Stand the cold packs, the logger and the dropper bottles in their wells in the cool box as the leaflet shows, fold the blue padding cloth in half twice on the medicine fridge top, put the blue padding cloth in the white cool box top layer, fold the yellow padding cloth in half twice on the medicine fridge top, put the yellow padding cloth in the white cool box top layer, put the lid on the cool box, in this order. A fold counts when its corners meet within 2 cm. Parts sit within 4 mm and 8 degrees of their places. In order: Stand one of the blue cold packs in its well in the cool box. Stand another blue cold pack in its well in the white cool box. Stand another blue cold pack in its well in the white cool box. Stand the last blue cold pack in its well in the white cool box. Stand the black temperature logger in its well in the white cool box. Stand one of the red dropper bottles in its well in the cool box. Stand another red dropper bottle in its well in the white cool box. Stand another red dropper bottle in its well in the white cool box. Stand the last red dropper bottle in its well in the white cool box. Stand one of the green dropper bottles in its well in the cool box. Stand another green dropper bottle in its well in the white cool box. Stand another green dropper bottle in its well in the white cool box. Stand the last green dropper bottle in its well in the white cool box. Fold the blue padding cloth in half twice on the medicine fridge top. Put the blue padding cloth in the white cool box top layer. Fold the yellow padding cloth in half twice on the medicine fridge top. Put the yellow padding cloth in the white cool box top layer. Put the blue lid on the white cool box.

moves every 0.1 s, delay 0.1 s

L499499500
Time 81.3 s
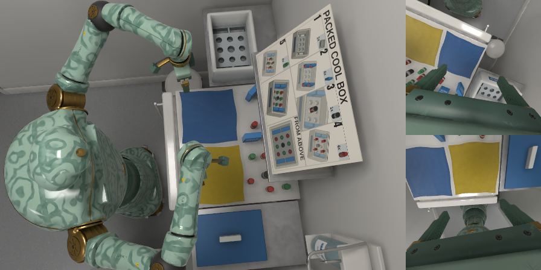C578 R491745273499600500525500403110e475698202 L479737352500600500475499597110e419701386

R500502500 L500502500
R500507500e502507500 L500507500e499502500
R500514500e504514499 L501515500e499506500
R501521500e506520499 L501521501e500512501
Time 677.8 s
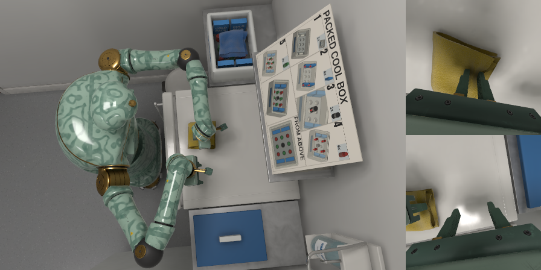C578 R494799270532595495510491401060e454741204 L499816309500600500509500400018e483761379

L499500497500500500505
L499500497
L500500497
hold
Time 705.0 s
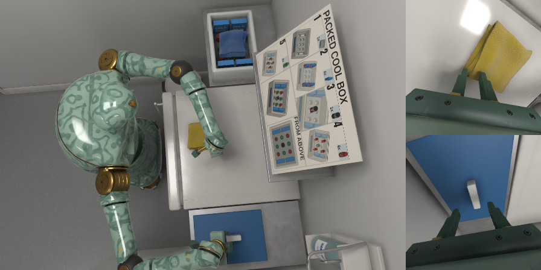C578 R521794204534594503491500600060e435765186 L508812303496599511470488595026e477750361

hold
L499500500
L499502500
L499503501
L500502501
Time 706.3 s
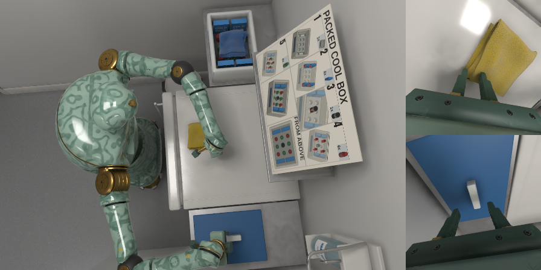C578 R521794204534594503491500600060e435765186 L508816303496599511470488595026e478752361

L499502501
L499502501
L500503501
L500503500
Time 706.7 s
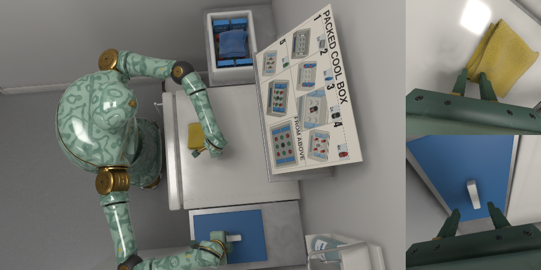C578 R521794204534594503491500600060e435765186 L507817304496599511470488595026e478752361

hold
L499501500500501500496
hold
L500501500
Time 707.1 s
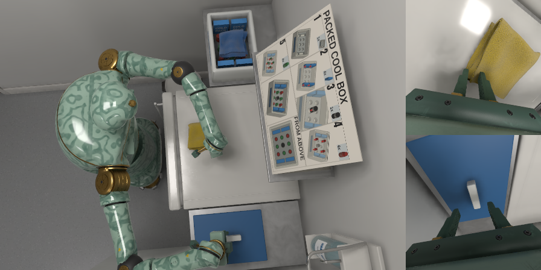C578 R521794204534594503491500600060e435765186 L507817304496599511470488595022e478753361

L500502500
hold
hold
L500502499500500499496
hold
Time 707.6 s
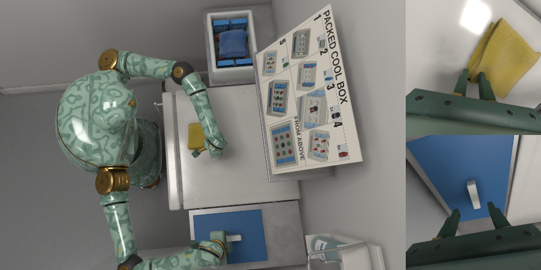C578 R521794204534594503491500600060e435765186 L508818304496599511470488595022e478753361

L500502499
hold
L500502499
hold
L500502499500500500495
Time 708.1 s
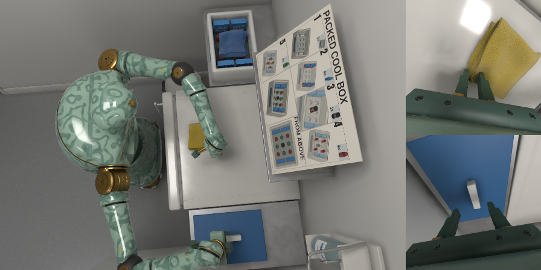C578 R521794204534594503491500600060e435765186 L508818303496599512470488595019e478753361

L500502498
hold
L500503499499500500500
L500503499
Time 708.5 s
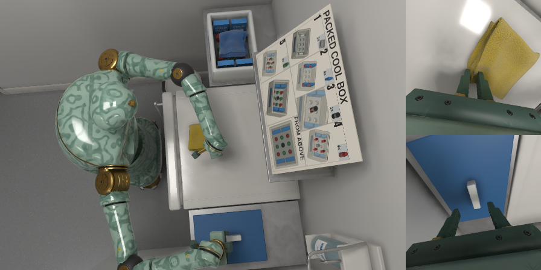C578 R521794204534594503491500600060e435765186 L508818303496599512470488595015e478753360

L500502499
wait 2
L500497500500500500500
L500494499
L500492499
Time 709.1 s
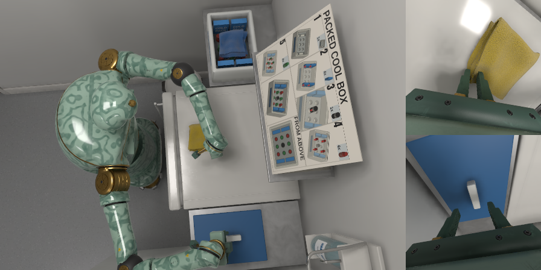C578 R521794204534594503491500600060e435765186 L508817303496599512470488595015e478753360

L499489500
L499486500
L499484500
L500483500
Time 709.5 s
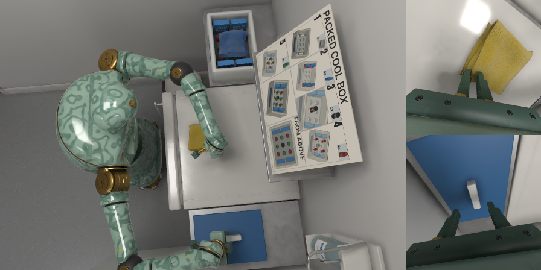C578 R521794204534594503491500600060e435765186 L508813302496599511470488595014e477750360

L500484501500499500506
L499490501500496500500
L498495502500492499509
L496498503499487499500
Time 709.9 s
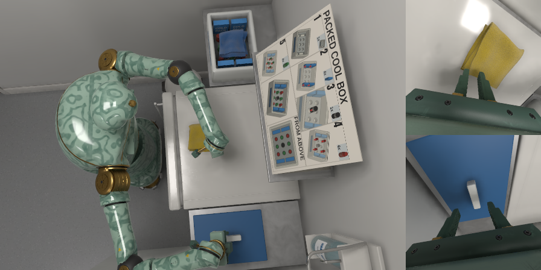C578 R521794204534594503491500600060e435765186 L508807303496599511468488594020e476747359

L496499504499483499508
L495499504499482499500
L496499504499482498509
L496499504499482498500
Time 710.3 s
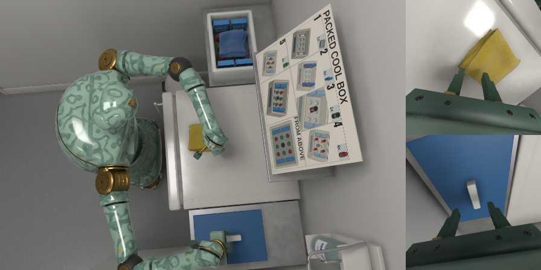C578 R521794204534594503491500600060e435765186 L507807304495599509451489586037e476747363

L496499504499482498509
L496499504499482499500
L496499503499482499509
L496499504499482498500
